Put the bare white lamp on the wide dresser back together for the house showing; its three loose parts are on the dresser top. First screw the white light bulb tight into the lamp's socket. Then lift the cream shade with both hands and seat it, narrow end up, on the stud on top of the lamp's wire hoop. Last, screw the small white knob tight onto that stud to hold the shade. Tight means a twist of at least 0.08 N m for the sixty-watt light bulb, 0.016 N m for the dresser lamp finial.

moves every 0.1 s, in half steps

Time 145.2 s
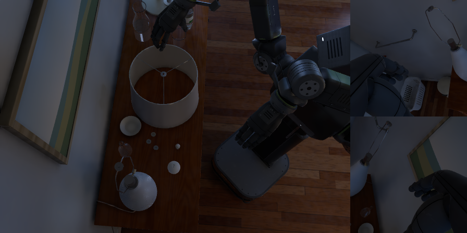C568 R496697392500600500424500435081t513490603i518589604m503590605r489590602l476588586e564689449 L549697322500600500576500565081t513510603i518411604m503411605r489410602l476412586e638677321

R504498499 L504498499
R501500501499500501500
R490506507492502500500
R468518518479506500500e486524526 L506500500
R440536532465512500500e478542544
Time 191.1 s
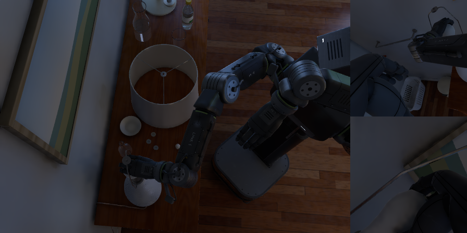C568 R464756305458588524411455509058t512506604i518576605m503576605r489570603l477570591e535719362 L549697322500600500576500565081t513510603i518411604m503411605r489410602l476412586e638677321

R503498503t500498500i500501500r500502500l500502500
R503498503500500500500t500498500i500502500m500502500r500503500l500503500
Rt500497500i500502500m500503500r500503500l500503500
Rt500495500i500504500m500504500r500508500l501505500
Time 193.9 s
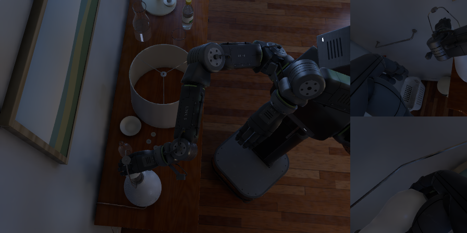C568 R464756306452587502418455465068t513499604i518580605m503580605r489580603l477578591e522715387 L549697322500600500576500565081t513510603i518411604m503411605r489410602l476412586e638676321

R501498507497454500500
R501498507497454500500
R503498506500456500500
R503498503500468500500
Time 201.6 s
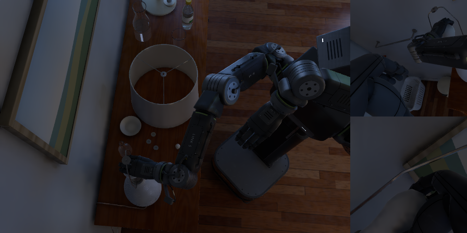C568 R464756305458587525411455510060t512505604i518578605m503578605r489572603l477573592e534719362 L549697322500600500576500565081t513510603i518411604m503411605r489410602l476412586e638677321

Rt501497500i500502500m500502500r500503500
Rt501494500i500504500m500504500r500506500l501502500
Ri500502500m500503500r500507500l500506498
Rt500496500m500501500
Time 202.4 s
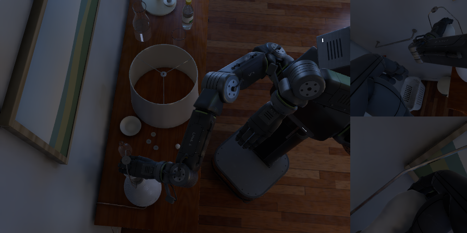C568 R464756305457587523411455505069t513499605i518580605m503580605r489580602l477580590e534718363 L549697322500600500576500565081t513510603i518411604m503411605r489410602l476412586e638677321

R505498509499458499500e464474573
R505498509499454499500e459482580
R504498507499452499500e459492580
R504498504500452500500e459502577
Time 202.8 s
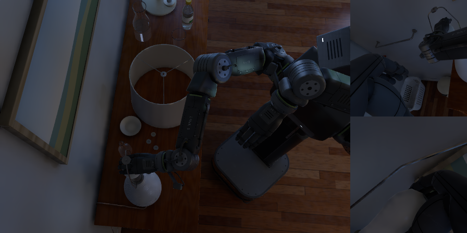C568 R464756306452587510413455480069t513499605i518580605m503580605r489580602l477581590e528713376 L549697322500600500576500565081t513510603i518411604m503411605r489410602l476412586e638677321

R504500504499452499500e456516580
R504500504499454499500e453530580
R503498506500454500500e459534580
R501496507499454501500
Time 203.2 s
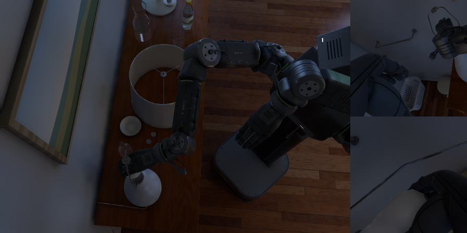C568 R464756306452587496422455456069t513499605i518580605m503580605r489580602l477581590e520717390 L549697322500600500576500565081t513510603i518411604m503411605r489410602l476412586e638677321

R501498507499452501500
R503498506497454500500
R503498506500468500500
hold
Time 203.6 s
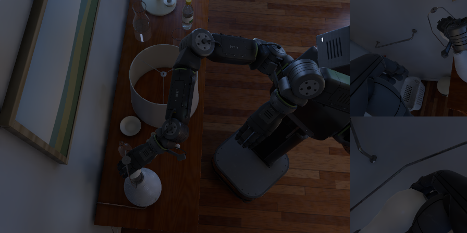C568 R464756306454587484435455439069t513499605i518580605m503580605r489580602l477581590e517720401 L549697322500600500576500565081t513510603i518411604m503411605r489410602l476412586e638677321

R503498500
hold
hold
hold
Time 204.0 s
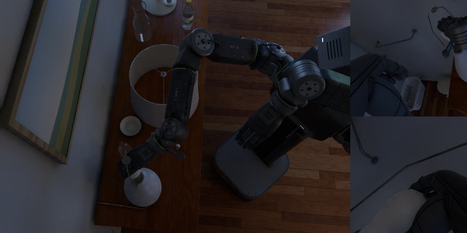C568 R464756306454587484435455439069t513499605i518580605m503580605r489580602l477581590e516720402 L549697322500600500576500565081t513510603i518411604m503411605r489410602l476412586e638677321

hold
Rt500505500i500494500m500495500r500494500l500496502
hold
Rt500505500i500499500m500495500r500494500l500496502
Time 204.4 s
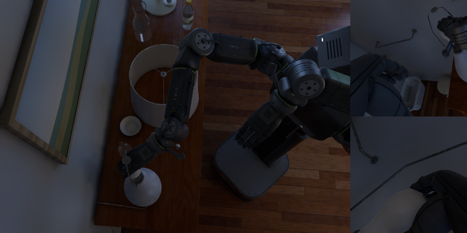C568 R464756306454587484435455439062t513503605i518577605m503577605r489575602l477577591e516720402 L549697322500600500576500565081t513510603i518411604m503411605r489410602l476412586e638677321

Rt500505500m500501500r500496500l500496501
Rt500501500i499498500m500500499r500497500l500496501
Rt500505500i499494500m500498499
Rt500509500i499492501m500496500
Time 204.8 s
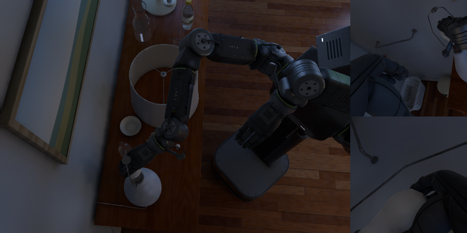C568 R464756306454587484435455439058t513506605i518577605m503577605r489572602l478570593e516720402 L549697322500600500576500565081t513510603i518411604m503411605r489410602l476412586e638677321

Rt500513500i500491501m500495501l499502499
R506498500500508500500m500496500
R504498499500524500500t501512499i500489500m500494500r500498500l499501499
R504498496500538500500l499501499
R506498495500546500500l499502499e516490437
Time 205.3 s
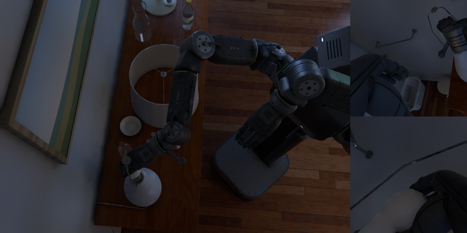C568 R464756306453588489428455447057t513507605i518576605m503576605r489571602l478568593e517719398 L549697322500600500576500565081t513510603i518411604m503411605r489410602l476412586e638677321

R506500495500548500500i499490500l499503498e519492432
R506500495500548500500e521496430
R504500496501548501500e522502426
R504500496501546501500
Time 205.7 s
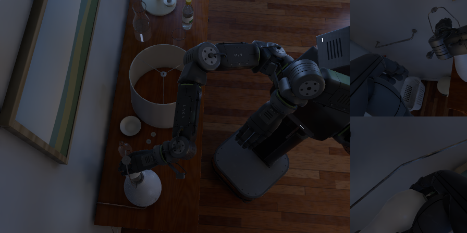C568 R464756306452588503416455470057t513506604i518576605m503576605r489570602l478568593e521718386 L549697322500600500576500565081t513510603i518411604m503411605r489410602l476412586e638676321

R504500496501546501500e530508422
R504500496500548500500e540504416
R504502496501548501500e553500407
R503502497501548501500e565502399
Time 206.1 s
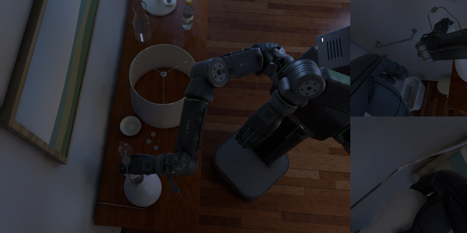C568 R464756305455588517411455495057t513507604i518576605m503576605r489570602l478569593e527718372 L549697322500600500576500565081t513510603i518411604m503411605r489410602l476412586e638677321

R503498497501538501500t500506500i500495500m500498500l499504499e560508411
R503496497499522501500t500499500i500499500m500499500l500499500
Rt500498500i500501500m500501500r500501500l500501500
Rt500498500m500501500r500502500l500502500
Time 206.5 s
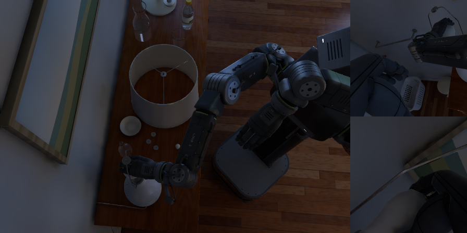C568 R464756305458588524411455510059t512505604i518577605m503577606r489571602l478567594e535719362 L549697322500600500576500565081t513510603i518411604m503411605r489410602l476412586e638677321

Rt500498500i500502500m500502500r500503500l499505499
Rt500497500i500503500m500503500r500503500
Rt500496500i500503500m500503500r500504500l500504499
Rt500495500i500501500m500501500r500507500l500506498
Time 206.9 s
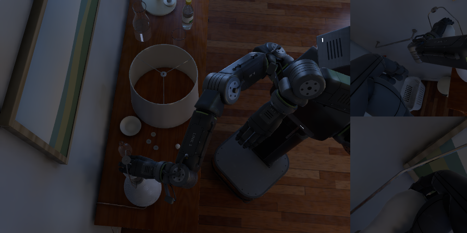C568 R464756305458588524411455510065t512502604i518580605m503580606r489574602l477572593e535718362 L549697322500600500576500565081t513510603i518411604m503411605r489410602l476412586e638677321

Rl500507498
Rm501499500l499506498
R503500503500492500500l499505498
R504500504500478500500
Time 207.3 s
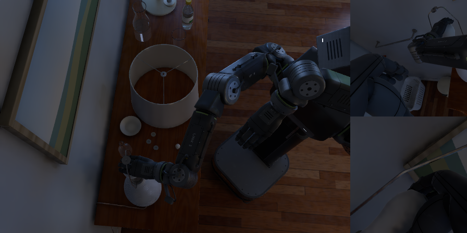C568 R464756305458588524411455509069t512498604i518580605m503580606r489580602l477579590e535718362 L549697322500600500576500565081t513510603i518411604m503411605r489410602l476412586e638677321

R505498506500464500500e467476562
R507498507500456500500e458480578
R507496507500452500500e459486580
R504498507500452500500e460496579
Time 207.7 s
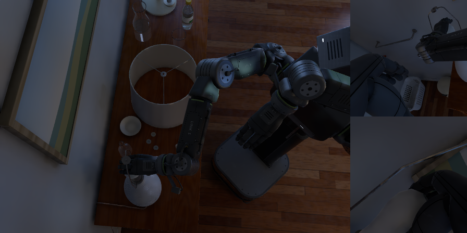C568 R464756305453587513412455487069t512498604i518580605m504580606r489580602l477579590e529714375 L549697322500600500576500565081t513510603i518411604m503411605r489410602l476412586e638677321

R503498506499452499500e456510580
R504500504499452499500e452524581
R504500504499452499500e453534580
R503498506500452500500
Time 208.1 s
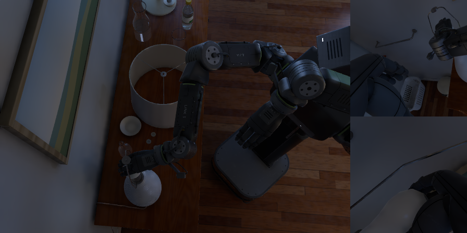C568 R464756306452588499419455462069t512498604i518580605m504580606r489580602l477579590e521716389 L549697322500600500576500565081t513510603i518411604m503411605r489410602l476412586e638676321

R501498507500452500500
R501498507499452501500
R503496506497462500500
hold
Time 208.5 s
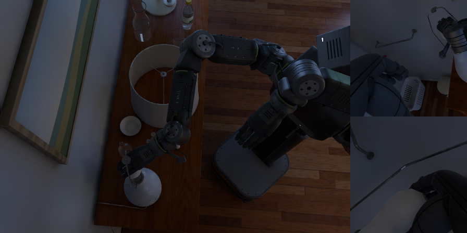C568 R464756306453587486433455441069t512498604i518580605m504580606r489580602l477579590e517719400 L549697322500600500576500565081t513510603i518411604m503411605r489410602l476412586e638676321

R503498500500490500500
hold
Rt501505500i500494500m500495500r500494500l500495501
Rl500495501
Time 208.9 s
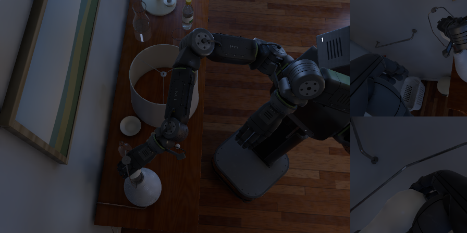C568 R464756306454587484436455438067t512499604i518579605m504579606r489579602l477577591e516720401 L549697322500600500576500565081t513510603i518411604m503411605r489410602l476412586e638676321

Rt500505500i500494500m500495500r500494500l500496501
Rt500505500i499500500m500501500r500496500
Ri499497500m500499499r500496500l499501499
Rt500507500i499495500m500498499l499502499
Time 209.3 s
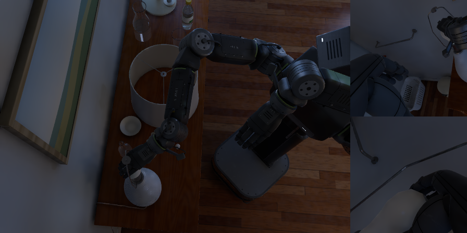C568 R464756306454587484436455438060t513505604i518577605m504578605r489572602l478570593e516720402 L549697322500600500576500565081t513510603i518411604m503411605r489410602l476412586e638676321

Rt501512500i500491501m500496500l499502499
Rt501512500m500496500
R506498500500510500500t501513499i500489500m500494500r500498500l499501499
R504498499500524500500l499501499
R506498497500538500500i499489500m500494500l499501498
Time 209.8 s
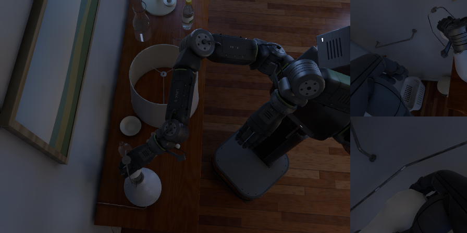C568 R464756306454588486432455442057t513507605i519576605m504576605r489570602l478568593e517719400 L549697322500600500576500565081t513510603i518411604m503411605r489410602l476412586e638676321

R506498495500546500500t500513499l499502498
R506500495500548500500
R506500495500548500500e521496427
R506500497501548501500e524500425
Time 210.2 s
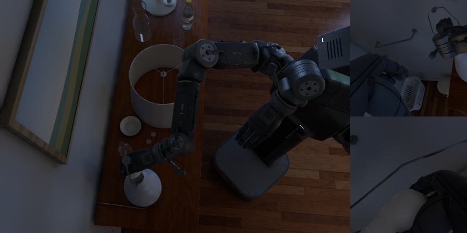C568 R464756306452588500418455463056t512507604i518576605m503576605r489570602l477570592e519718389 L549697322500600500576500565081t513510603i518411604m503411605r489410602l476412586e638676321

R504498496501548501500
R504500496501546501500e530508422
R504500496500548500500e540504416
R503500497501548501500e552500408
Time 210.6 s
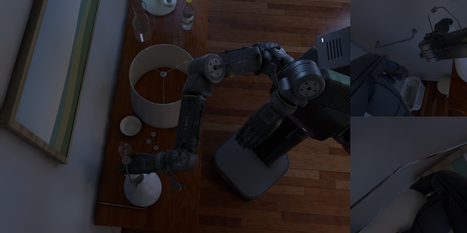C568 R464756305454588514411455488056t512507604i518575605m503576605r489570602l477570591e525719376 L549697322500600500576500565081t513510603i518411604m503411605r489410602l476412586e638677321

R503502497501548501500e565502399
R503498497501538501500t500507500i499495500m500497500e561506413
R503498497499522501500t499500500i500499500m500499500r500499500
R504498499t500499500i500501500m500501500r500501500l500501500
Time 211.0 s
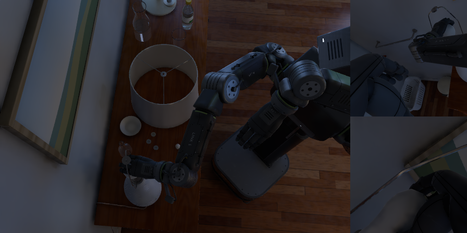C568 R464756305458588524411455509058t512506604i518576605m503577606r489570602l477570591e534719362 L550697322500600500576500565081t513510603i518411604m503411605r489410602l476412586e638676321

R504498502t500498500i500501500m500502500r500502500l500502500
Rt501498500i500502500m500502500r500503500l500503500
Rt501497500i500503500m500503500r500503500
Rt501494500i500504500m500503500r500508500l500507499
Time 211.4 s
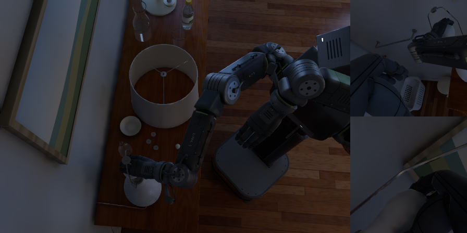C568 R464756305458588524411455510063t512504604i518579605m503579606r489573602l477573591e535718362 L549697322500600500576500565081t513510603i518411604m503411605r489410602l476412586e638676321

Rt500495500i500502500m500501500l500507498
Ri499499500m500499500r501505500
Rl500502499
R501498504500492500500
